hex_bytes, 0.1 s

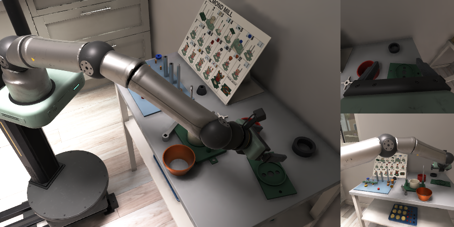R 279 663 539, 78 55 31, 36 0 -93, 106. Camera 806, -1 71 71, 100 1 0

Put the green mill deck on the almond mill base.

73E84E8E27598508670A0
